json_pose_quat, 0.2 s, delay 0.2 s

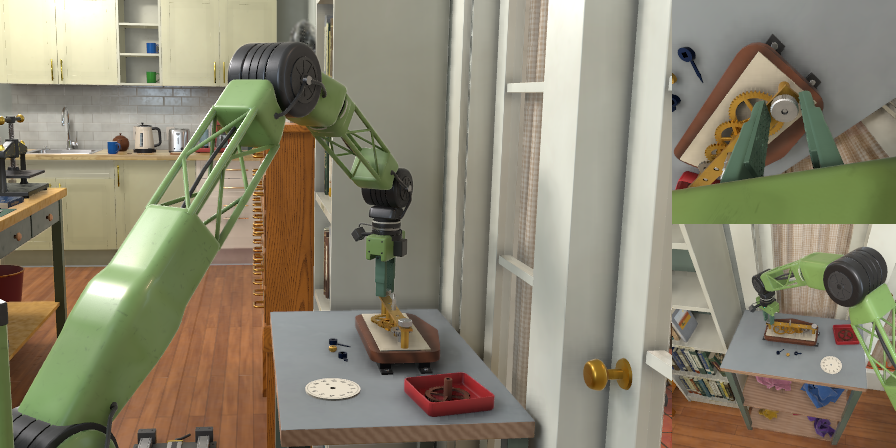R 933 175 90, 0 0 -100, 96 28 0, 32. Base. Camera -353 -889 526, 72 68 -16, 69 -72 1
{"arm": {"position": [0.933, 0.175, 0.090], "rotation": [0.001, 0.600, 0.800, 0.002], "gripper": 0.032}, "base": [0.000, 0.000, 0.000]}

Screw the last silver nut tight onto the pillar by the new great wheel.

{"arm": {"rotation": [0.002, 0.313, 0.950, -0.002]}}
